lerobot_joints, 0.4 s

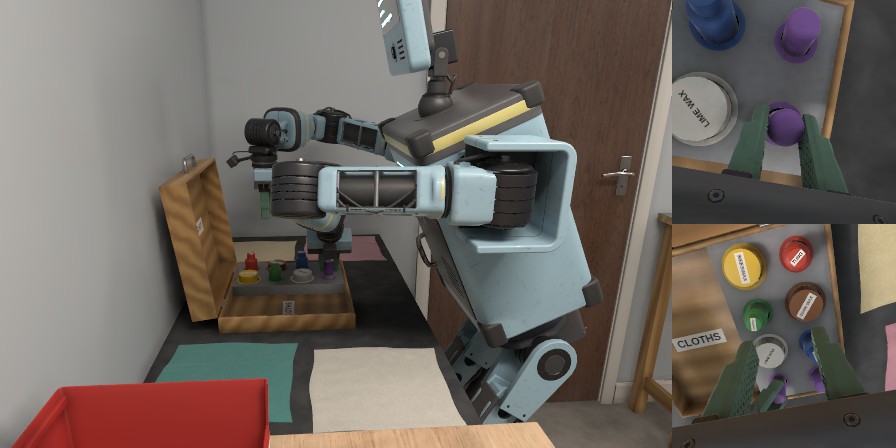R joints 126 52 -97 110 -82 91 -122, 470 -250 1009, 0 0 -100, 0 -100 0, 44. L joints 115 -8 -110 102 74 -45 26, 308 -200 870, -1 -47 -88, -100 2 0, 25. Torso joints 430. Base. Camera 384 982 1332, -8 -96 -28, -100 8 0
{"right_j1.pos": 126.5, "right_j2.pos": 51.5, "right_j3.pos": -96.6, "right_j4.pos": 110.0, "right_j5.pos": -81.7, "right_j6.pos": 90.5, "right_j7.pos": -121.7, "right_grip.pos": 40, "left_j1.pos": 114.5, "left_j2.pos": -7.7, "left_j3.pos": -109.6, "left_j4.pos": 102.0, "left_j5.pos": 73.7, "left_j6.pos": -44.6, "left_j7.pos": 26.2, "left_grip.pos": 22, "t1.pos": 430.2, "forward.pos": 0.0, "left.pos": 0.0, "turn_left.pos": 0.0}

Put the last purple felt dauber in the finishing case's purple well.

{"right_j1.pos": 126.5, "right_j2.pos": 51.5, "right_j3.pos": -96.6, "right_j4.pos": 110.0, "right_j5.pos": -81.7, "right_j6.pos": 90.5, "right_j7.pos": -121.7, "right_grip.pos": 40, "left_j1.pos": 113.5, "left_j2.pos": -8.0, "left_j3.pos": -110.4, "left_j4.pos": 101.4, "left_j5.pos": 72.6, "left_j6.pos": -44.2, "left_j7.pos": 26.3, "left_grip.pos": 19, "t1.pos": 430.2, "forward.pos": 0.0, "left.pos": 0.0, "turn_left.pos": 0.0}
